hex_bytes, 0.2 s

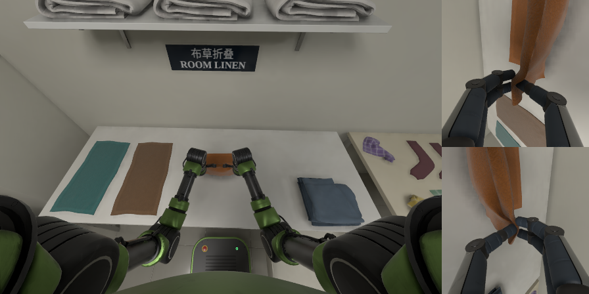R 94 819 453, 0 78 63, 0 -63 78, 0, tips 0 -6 141, 12 8 145, -12 8 145. L -109 819 453, -1 77 63, 1 63 -77, 0, tips 0 7 141, 12 -9 144, -12 -8 144. Base. Head 0 55. Camera 1802, 0 82 57, 100 0 0

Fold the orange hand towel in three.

8006C57DD7CA7FE800FFF8008008008008008008008008008019447DC8217FB7FBFFF800800800800800800800800800800800800800800
